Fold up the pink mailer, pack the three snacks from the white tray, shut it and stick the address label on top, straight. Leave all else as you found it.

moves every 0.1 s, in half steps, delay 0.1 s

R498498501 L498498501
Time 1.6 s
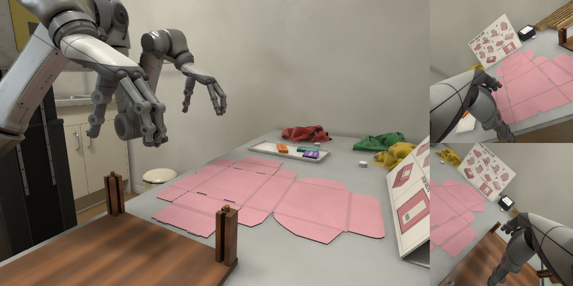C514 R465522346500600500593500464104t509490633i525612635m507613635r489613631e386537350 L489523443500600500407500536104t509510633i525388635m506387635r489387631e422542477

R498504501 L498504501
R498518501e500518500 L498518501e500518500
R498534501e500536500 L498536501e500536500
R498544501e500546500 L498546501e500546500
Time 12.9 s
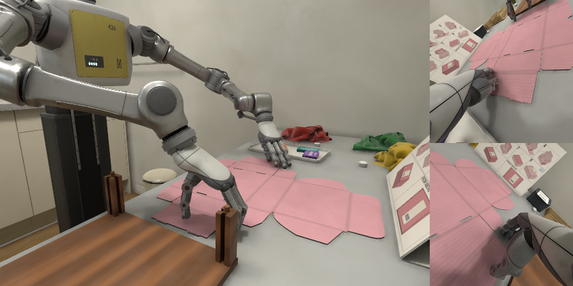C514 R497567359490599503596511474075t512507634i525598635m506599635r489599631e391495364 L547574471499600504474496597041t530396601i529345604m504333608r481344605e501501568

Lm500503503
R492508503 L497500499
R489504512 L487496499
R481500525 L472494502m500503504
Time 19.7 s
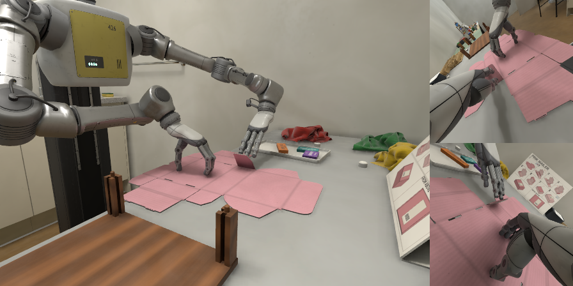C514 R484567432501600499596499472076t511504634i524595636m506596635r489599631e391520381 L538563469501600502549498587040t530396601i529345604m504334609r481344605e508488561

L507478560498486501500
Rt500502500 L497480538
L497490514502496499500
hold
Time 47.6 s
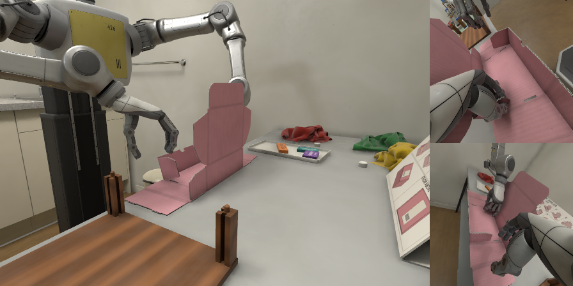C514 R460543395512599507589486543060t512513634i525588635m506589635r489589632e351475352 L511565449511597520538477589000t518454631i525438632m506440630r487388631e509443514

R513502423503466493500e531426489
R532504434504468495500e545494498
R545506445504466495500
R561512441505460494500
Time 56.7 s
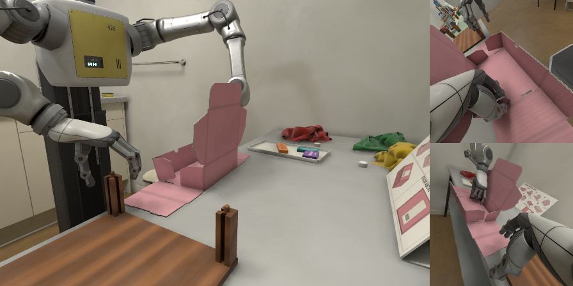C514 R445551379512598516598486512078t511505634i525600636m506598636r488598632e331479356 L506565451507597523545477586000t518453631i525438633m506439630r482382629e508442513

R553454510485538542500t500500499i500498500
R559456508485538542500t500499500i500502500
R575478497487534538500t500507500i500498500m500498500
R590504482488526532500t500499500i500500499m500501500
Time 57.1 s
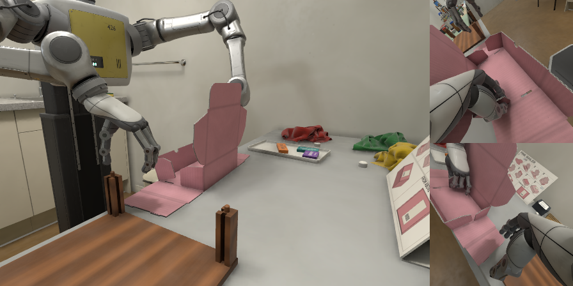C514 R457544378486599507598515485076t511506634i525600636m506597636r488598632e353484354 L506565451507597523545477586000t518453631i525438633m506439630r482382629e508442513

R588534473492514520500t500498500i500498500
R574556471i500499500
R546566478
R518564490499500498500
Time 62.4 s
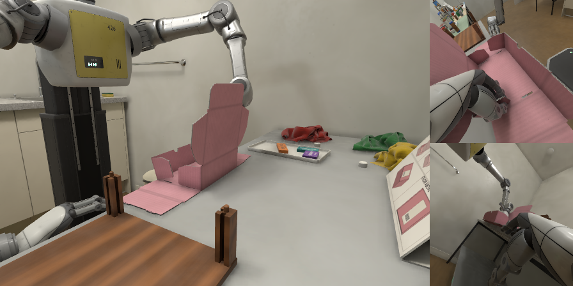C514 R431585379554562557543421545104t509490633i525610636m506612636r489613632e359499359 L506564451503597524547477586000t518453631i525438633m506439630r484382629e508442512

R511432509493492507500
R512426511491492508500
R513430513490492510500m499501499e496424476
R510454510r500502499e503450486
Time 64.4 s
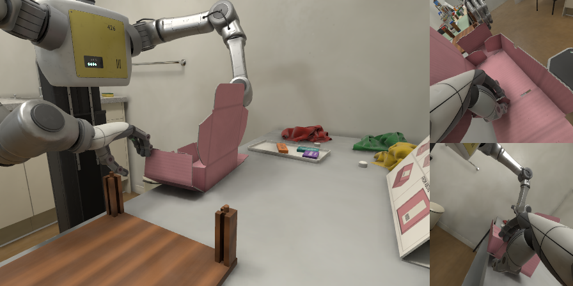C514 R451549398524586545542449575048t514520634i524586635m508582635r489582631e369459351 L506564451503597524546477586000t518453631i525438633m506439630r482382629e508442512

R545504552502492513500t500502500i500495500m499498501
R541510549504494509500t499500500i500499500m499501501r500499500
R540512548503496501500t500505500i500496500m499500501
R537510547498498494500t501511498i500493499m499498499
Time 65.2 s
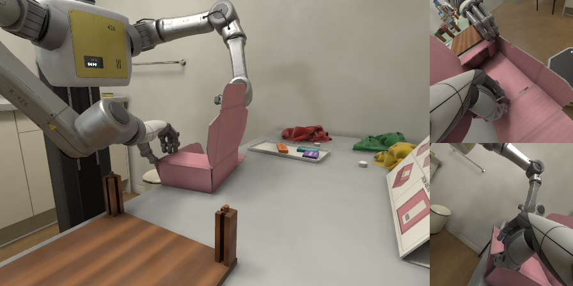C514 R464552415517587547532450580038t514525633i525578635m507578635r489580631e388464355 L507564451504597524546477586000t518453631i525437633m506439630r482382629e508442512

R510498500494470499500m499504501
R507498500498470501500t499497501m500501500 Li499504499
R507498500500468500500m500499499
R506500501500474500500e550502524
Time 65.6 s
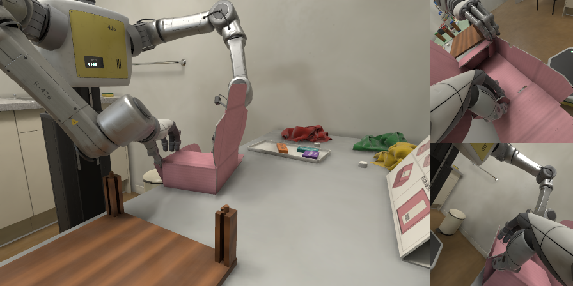C514 R465551414509587548517451586045t513520635i525580636m506581636r489580631e396463358 L507564451504597524546477586000t518453631i525437633m506439630r482382629e508442512

Lr501501500
Rt500502499
hold
Rt501503499
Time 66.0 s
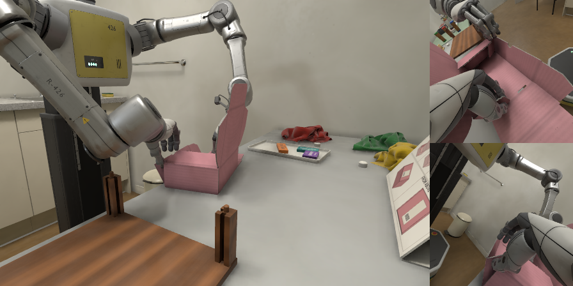C514 R465551414505588548510452587045t513519634i525580636m506580635r489580631e401462360 L507564451504597524546477586000t518453631i525437633m506439630r482382629e508442512

R503500501499498503500t500499499i500504500m500504500r500505501
R500500493503498508500t499494500i500508500m500507501r500510501
R497502488503498512500t498489500i500510500m500510500r500512500
R494502485505500514500t498488500i500508500m500508500r499511499
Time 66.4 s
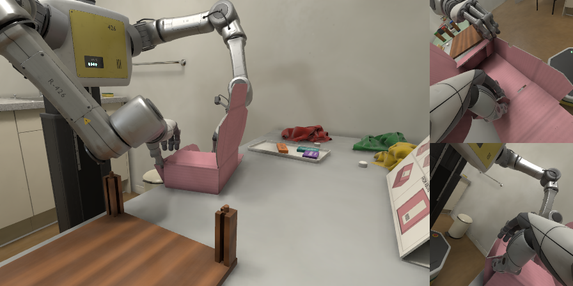C514 R464551413501587549512451586057t513515634i525587636m506587636r489590632e402463361 L507564451504597524546477586000t518453631i525437633m506439630r482382628e508442512

R496502483503500515500t498490500r500505499e512522507
R498502482504500517500t499494499r500500499e510524508
R498502482505498518500r500497500e515524511
R498502482504498519500t500499500e518526512
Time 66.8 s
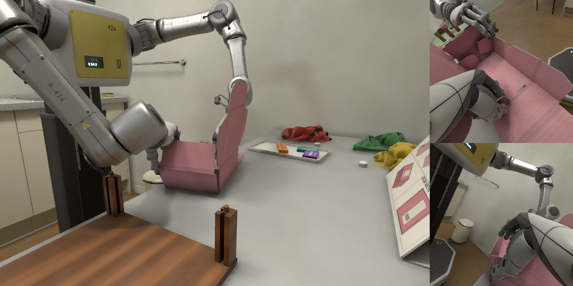C514 R463552409491585552518450585070t511505633i525592636m506592635r489593631e403466362 L507564451504597524546477586000t518453631i525437633m506439630r481382629e508442512

R501500487501498516500t500501500
Rt500502500
R500498500t500503500
R498498501
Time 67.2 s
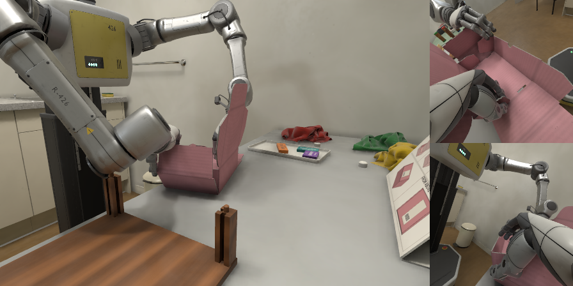C514 R463552407484583553521450584069t511507633i525592636m506592635r488592631e405467363 L507564451504597524546477586000t518453631i525437633m506439630r481382629e508442512

Rt500503501
hold
R498494501t500503500i500499500m500498500r500498500
R497466502496498498500t501505500i500495500m500495500r500494500
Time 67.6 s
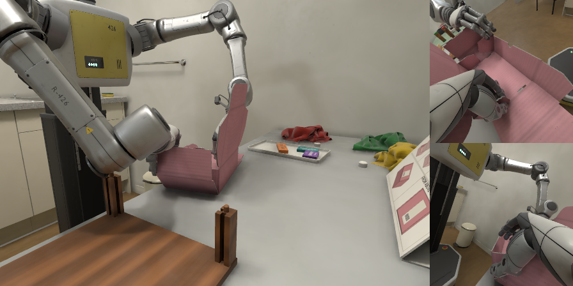C514 R463552407484583553520450584066t512510634i525592636m506591635r488592631e405467363 L507564451504597524546477586000t518453631i525437633m506439630r481382629e508442512

R494438502489498495500t501508500i500492500m500492500r500491500
R491428487487498495500t502510500i500490500r500495500
R486438469488498496500t501504500i500495500m500495500r500495500
R484454448492500498500t501503500i500496500m500495500r500496500
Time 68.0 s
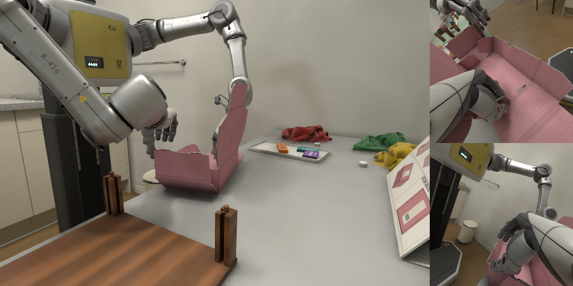C514 R461539404487588545518457589047t513519634i525582636m506583635r488584631e399454359 L507564451504597524546477586000t518453631i525437633m506439630r481382628e508442512

R484470434493502497500t499500500m500499500e468492485
R491482426495504496500t500506499i500495499m500499499
R500488425495504496500t500502500i500499500m500499500
R516494431496504498500t500502500i500499500
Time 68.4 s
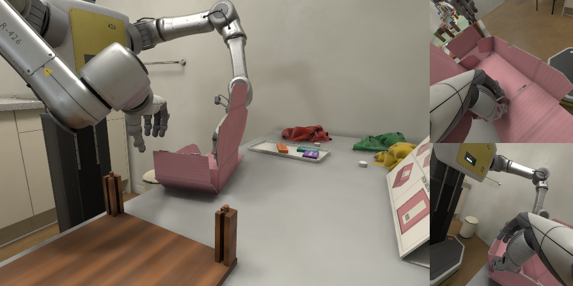C514 R459534388490590542519460590041t514522634i525578635m506581635r488580631e394452357 L507564451504597524546477586000t518453631i525437633m506439630r481382628e508442512

R529504436498504497500t500499500i500502500
R530530455498504497500
R525546476
R514536493
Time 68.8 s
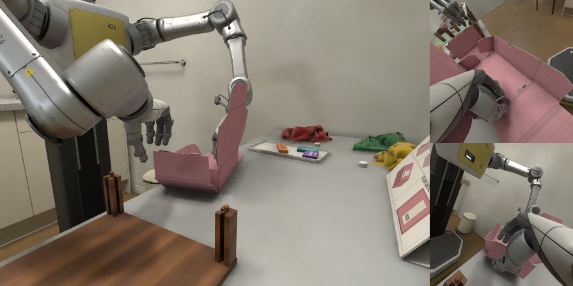C514 R465539378493591541520461590042t514522634i525580635m506580635r488580631e399460359 L507564451504597524546477586000t518453631i525437633m506439630r481382628e508442512

R506514501499500498500
hold
R499498503
hold
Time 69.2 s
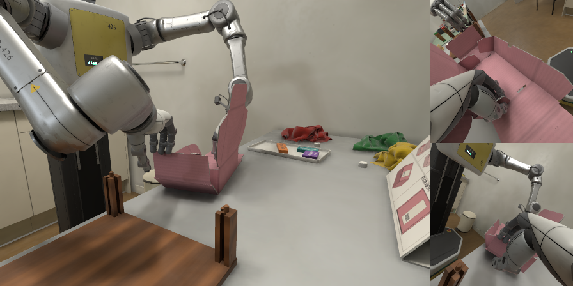C514 R466541378494591541520461590042t514521634i525580635m506580635r488580631e399462360 L507564451504597524546477586000t518453631i525437633m506439630r481382628e508442512

hold
R503516508498500501500
R509532516498498501500
R512528531503496501500
R514514546508496502500
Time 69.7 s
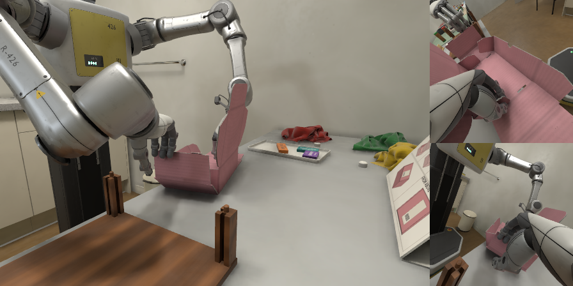C514 R467546379493591541519461590042t514521634i525580635m506580635r488580631e402466361 L507564451504597524546477586000t518453631i525437633m506439630r481382628e508442512

R515508553510496500500
R513510554510496500500
R513512551509494499500m501500500
R513512551509494496500e527522518
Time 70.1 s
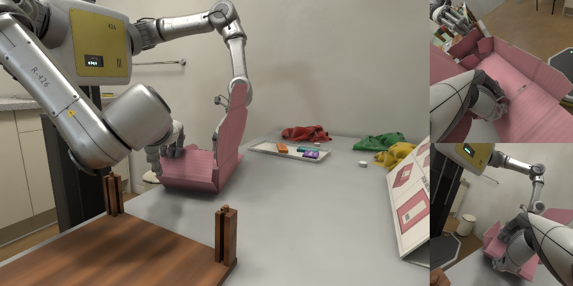C514 R470548390491588547517455588042t514521634i525580635m506580635r488580631e406470364 L507564451504597524546477586000t518453631i525437633m506439630r481382628e508442512

R514512549508494494500
R513514547505492494500
R513512544503490491500m499500500
R511512541502488489500
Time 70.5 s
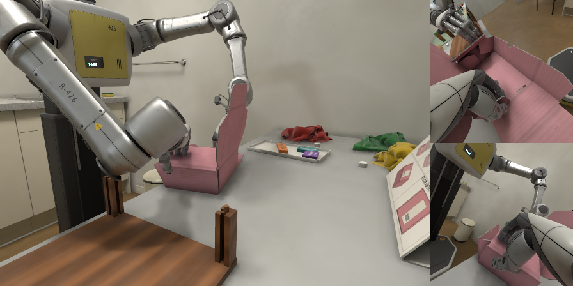C514 R473550400492586551510449586042t514521634i525580635m507580635r488580631e410473367 L507564451504597524546477586000t518453631i525437633m506439630r481382628e508442512

R505506528497484485500
R500502517493480483500
R500502510492486488500
Rm500506503
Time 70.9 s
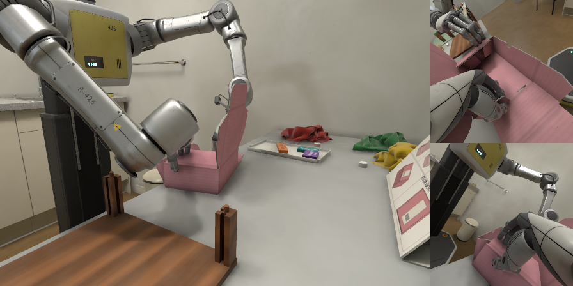C514 R474551404496587549494451587040t514521634i525580635m506575633r488580631e412473368 L507564451503597524546477586000t518453631i525437633m506439630r482382629e508442512

Rm500507503
Rm500508503
Rm500509504
R499502506i500507500m500505502
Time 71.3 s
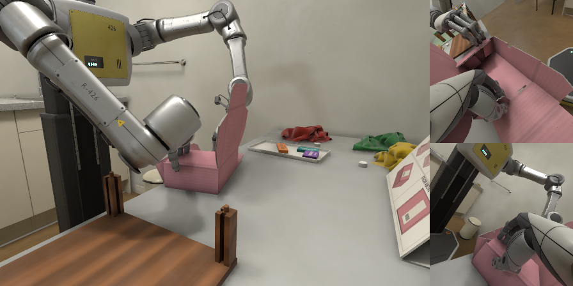C514 R475551404496588548493452587040t514522634i525580635m506576633r488580631e412472368 L507564451503597524546477586000t518453631i525437633m506439630r482382629e508442512

Ri499507500
Ri499507501
Ri499507500
Ri500507500
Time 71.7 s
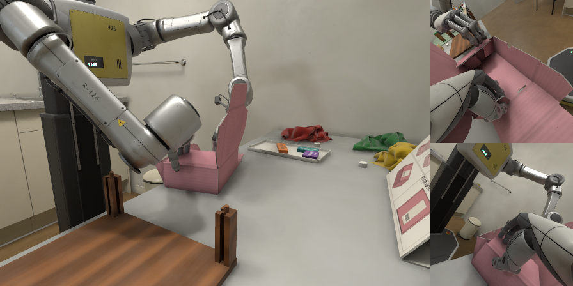C514 R475551404496588548493452587045t514522634i524588636m506577634r488580631e412472368 L507564451504597524546477586000t518453631i525437633m506439630r482382629e508442512

Ri500507500m500503502
Ri500507500
Ri501507499
Ri501507499
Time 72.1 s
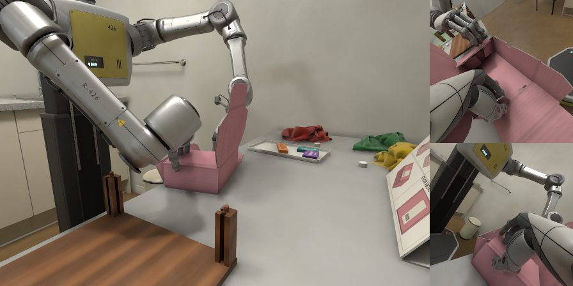C514 R475551404496588548493452587049t514521634i524596636m506577634r488580631e412472368 L507564451504597524546477586000t518453631i525437633m506439630r482382629e508442512

Ri501507499
Ri500507499
Ri500507499m500502501
Ri500507499
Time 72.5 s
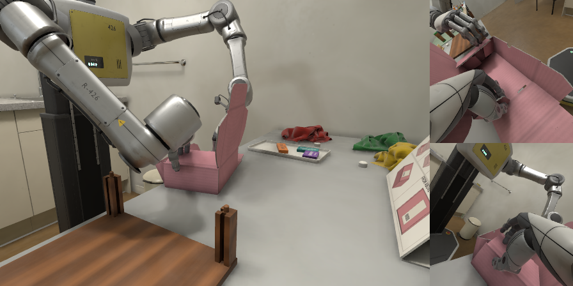C514 R475551404496588548493452587054t514521634i525607634m506576634r488580631e412472368 L507564451504597524546477586000t518453631i525437633m506439630r482382629e508442512

R498502504496498498500i501516495
R498500504485496493500i501516494
R496498505478494489500i501516493
R496496505474494486500i501515491
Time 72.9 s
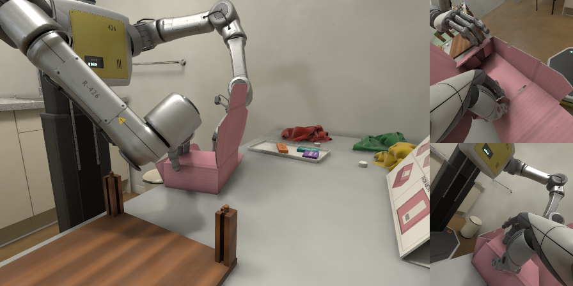C514 R475551405499590543490457590063t514521634i526625629m506576633r488580631e411468367 L507564451504597524546477586000t518453631i525437633m506439630r482382629e508442512

R495496503474492486500i502514491
R495496503474492486500i501512491
R495496503475492485500
R495496503477492484500
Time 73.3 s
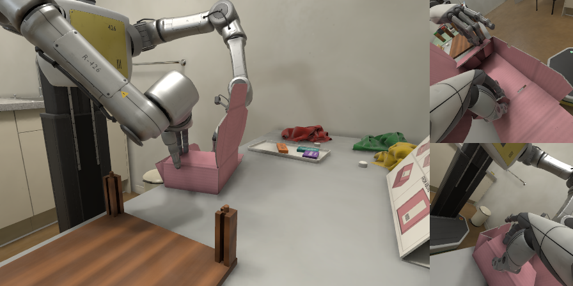C514 R474550405507596526481476595072t514521634i527642618m506576633r488580631e409458364 L507564451504597524546477586000t518453631i525437633m506439630r482382628e508442512

R495496503480492482500
R494496502483492478500
R494496502486490476500e480474489
R494496502486490476500
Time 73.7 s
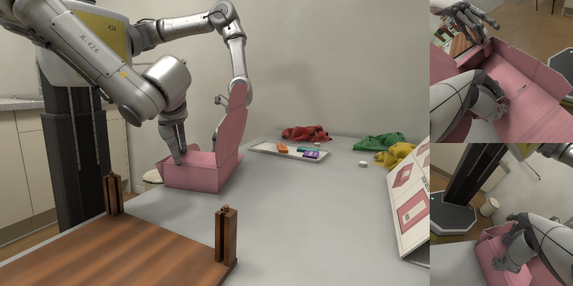C514 R474549404520597513474492596073t514521634i527644616m506577634r488580631e405452362 L507564451504597524546477586000t518453631i525437633m506439630r482382628e508442512

R492496503487490477500
R494494502487490477500
R494494502487490475500
R495496503487490475500
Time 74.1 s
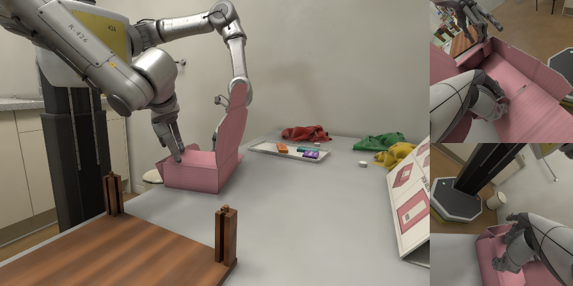C514 R473548404536593506466507594073t514521634i527644616m506577634r488580631e400448360 L507564451504597524546477586000t518453631i525437633m506439630r482382628e508442512

R495498503489492481500
R497498502493496490500
hold
hold
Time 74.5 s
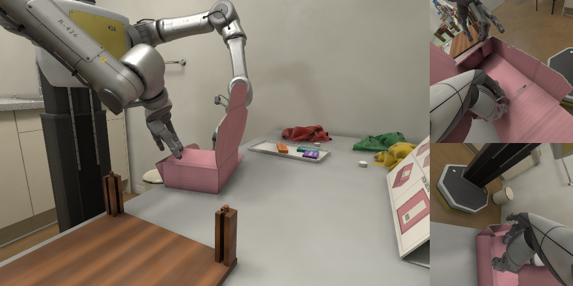C514 R473547404547588502464517592073t514521634i527644616m506577634r488580631e397447359 L507564451504597524546477586000t518453631i525437633m506439630r482382628e508442512

R498500501493498490500
R496500501488494482500
R494498499484492477500
R496498501484492477500
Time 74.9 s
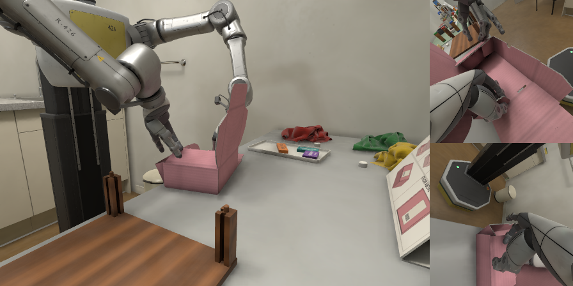C514 R473547404554584498463525589073t514521634i527644616m506577634r488580631e394446358 L507564451504597524546477586000t518453631i525437633m506439630r482382628e508442512

R496500501484492477500
R496500501485494479500m500502501
R497502502490502482500
R499504503498508482500
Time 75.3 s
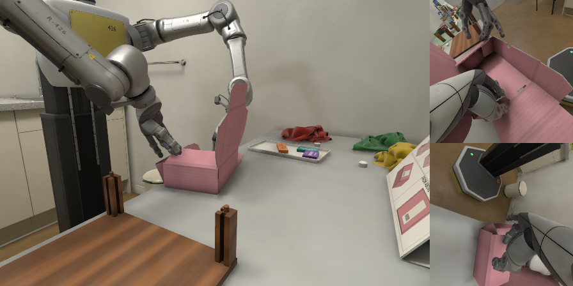C514 R473546404567574493465541584073t514521634i527644616m505578634r488580631e391444357 L507564451504597524546477586000t518453631i525437633m506439630r482382628e508442512

R501508502506514484500
R502510503511518488500
R502506503508514494500
hold
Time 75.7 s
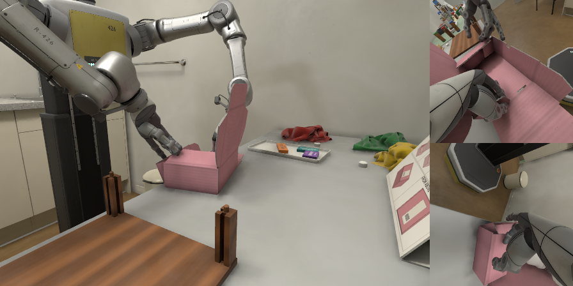C514 R473547404573567489477539589073t514521634i527644616m506576634r488580631e386449354 L506564451504597524546477586000t518453631i525437633m506439630r482382629e508442512

R504502502499502498500
Ri500498502
Ri500495505
Ri500494505
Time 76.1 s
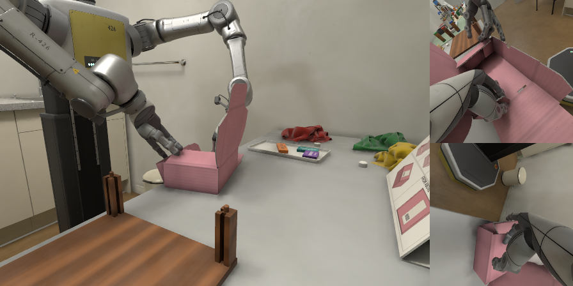C514 R473547404573567489478539589073t514521634i528644616m506577634r488580631e385450354 L506564451504597524546477586000t518453631i525437633m506439630r482382629e508442512

Ri499494505
Ri498494505
Ri498494504
Ri499497503
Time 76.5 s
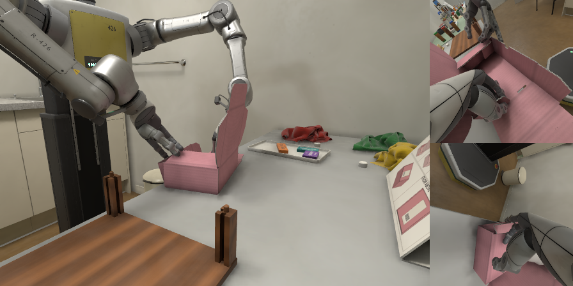C514 R473548404573567488479539589070t514521634i527637622m506578635r488580631e386450354 L506564451504597524546477586000t518453631i525437633m506439630r482382629e508442512

Ri499500500m500502501
Ri500498502
Ri499497502
hold
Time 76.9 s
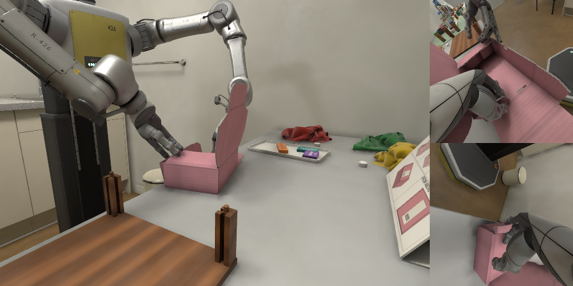C514 R473548404573567488479539589069t514521634i526634624m506578635r488580631e386450354 L506564451504597524546477586000t518453631i525437633m506439630r482382629e508442512

Ri499499501
hold
hold
R499504503505506504500i500501499
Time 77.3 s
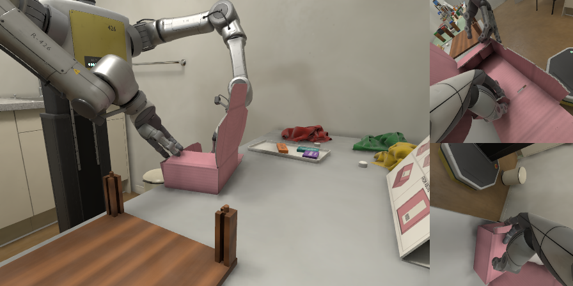C514 R473548404573567488479539589068t514521634i525633625m506578635r488580631e386450354 L506564451504597524546477586000t518453631i525437633m506439630r482382629e508442512

R499506503510510508500
R499508503513510508500i500502499
R499508503515510507500i500504497
R499508503515508504500i500501500
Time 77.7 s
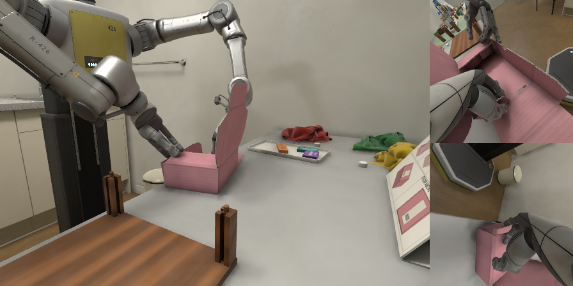C514 R473549404569571489482531593067t514521634i525632625m506577635r488580631e384453354 L506564451504597524546477586000t518453631i525437633m506439630r482382629e508442512

R499510503517508503500
R499510503517508503500
R499510503515508504500
R499508503509504503500i500499501
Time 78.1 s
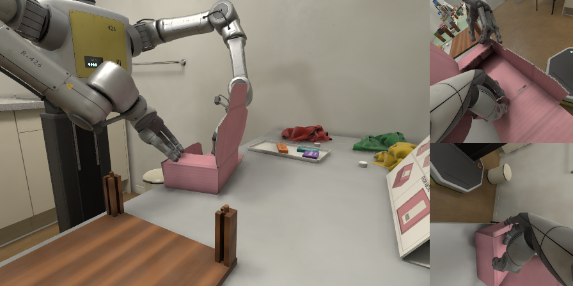C514 R472550405567574494487519597066t514521634i526632625m505575634r488580631e380460353 L506564451504597524546477586000t518453631i525437633m506439630r482382629e508442512

Ri499497501
Ri499497502
hold
hold
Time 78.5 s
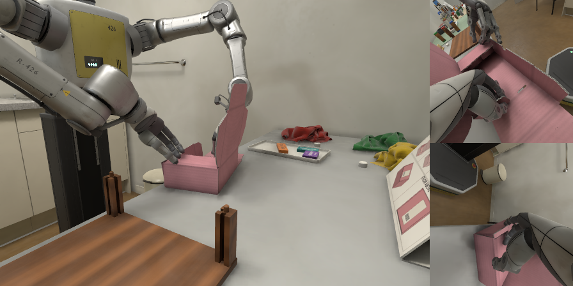C514 R472551405566575496488516598065t514521634i525631626m505574634r488580631e379462353 L506564451504597524546477586000t518453631i525437633m506439630r482382629e508442512

Ri500491505
Ri501490506
Ri500493504m500504502
Ri499500500m500502501
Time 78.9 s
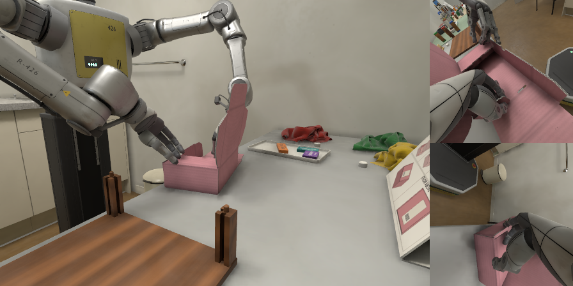C514 R472551405566575496488516598062t514521634i526623630m505575634r488580631e379462353 L506564451504597524546477586000t518453631i525437633m506439630r482382629e508442512

Ri498503499m500501501
Rm500499500
Ri501494503m500502501
Ri501493503
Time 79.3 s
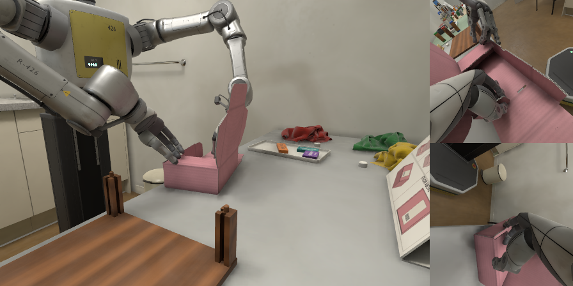C514 R472551405566575496488516598061t514522634i525624630m505575634r488580631e379462353 L506564451504597524546477586000t518453631i525437633m506439630r482382629e508442512

Ri500495502
Ri499499501
Ri499501500m500502501
Rm500501501
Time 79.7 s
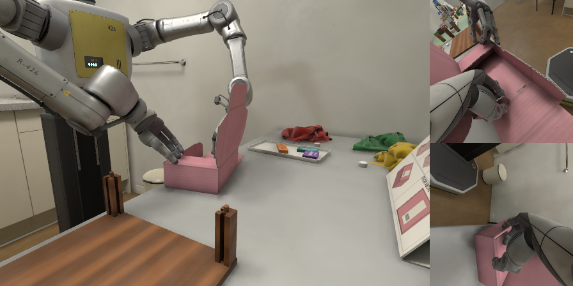C514 R472551405566575496488516598060t514522634i526621631m505575635r488580631e379462353 L506564451504597524546477586000t518453631i525437633m506439630r482382629e508442512

R500502500500502500500
R501506502507502500500i499500500m500500501
R501510502516504501500i499498500
R502514503519504504500i500493503m500503501
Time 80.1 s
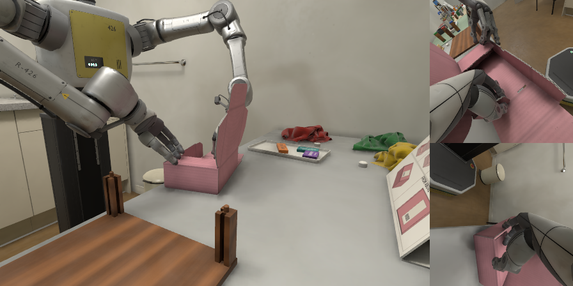C514 R472552406565576499489510599059t514522634i526621631m505573635r488580631e377465352 L506564451504597524546477586000t518453631i525437633m506439630r482382629e508442512

R505514504521502505500
Ri500496502
Ri499500500m500502500
R501502502i499501499m501500500
